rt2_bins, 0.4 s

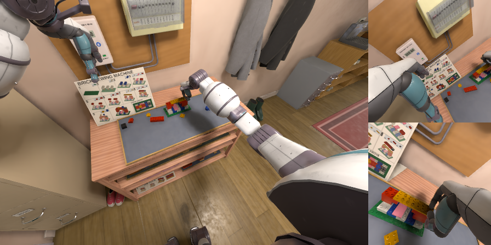R 832 -277 869, 2 1 -100, 100 5 2, 0, tips 24 44 131, 27 72 133, 9 54 93. L 685 130 1250, 0 0 -100, -100 0 0, 119, tips 22 14 152, 30 -130 154, 6 -130 154. Camera 146 -24 1498, 59 -21 -78, -33 -94 0

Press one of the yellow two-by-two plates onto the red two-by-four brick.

0 128 129 125 128 128 128 255 129 133 126 129 123 126 128 127 125 128 128 128 128 128 128 0 128 128 128 128 128 128 128 128 128
